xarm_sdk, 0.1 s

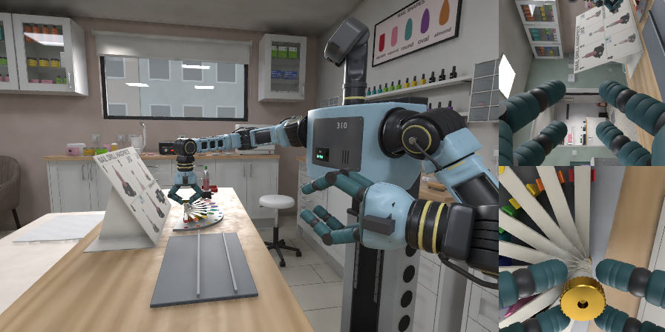R 462 -401 52, 0 0 -100, 98 -20 0, 17, tips 19 -16 109, 19 16 109, -19 16 109, -19 -16 109. L 392 263 228, 34 -94 0, 0 0 -100, 24, tips 19 20 131, 19 -20 131, -19 -20 131, -19 20 131. Base. Camera 658 582 336, -42 -90 -13, -91 42 1
right.set_servo_cartesian([461.7, -400.7, 51.9, 179.9, 0.0, 78.5])
right.set_gripper_position(126)
right.move_thumb(18.6, -16.4, 109.0)
right.move_index(18.6, 16.4, 109.0)
right.move_middle(-18.6, 16.2, 109.2)
right.move_ring(-18.6, -16.0, 108.9)
left.set_servo_cartesian([392.3, 262.7, 228.3, -89.8, 0.1, -160.4])
left.set_gripper_position(181)
left.move_thumb(18.6, 20.3, 131.0)
left.move_index(18.6, -19.8, 131.0)
left.move_middle(-18.6, -19.6, 131.1)
left.move_ring(-18.6, 19.5, 130.8)
base.move(0.0, 0.0, 0.0)

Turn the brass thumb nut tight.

right.set_servo_cartesian([461.2, -400.9, 52.2, 180.0, 0.0, 116.0])
right.set_gripper_position(125)
right.move_thumb(18.6, -16.5, 108.9)
right.move_index(18.6, 16.1, 108.8)
right.move_middle(-18.6, 16.6, 108.9)
right.move_ring(-18.6, -16.5, 108.1)
left.set_servo_cartesian([392.2, 262.6, 228.3, -89.9, 0.1, -160.3])
left.set_gripper_position(185)
left.move_thumb(18.6, 20.3, 130.9)
left.move_index(18.6, -19.7, 131.0)
left.move_middle(-18.6, -19.3, 131.1)
left.move_ring(-18.6, 19.5, 130.7)
base.move(0.1, 0.1, 0.0)
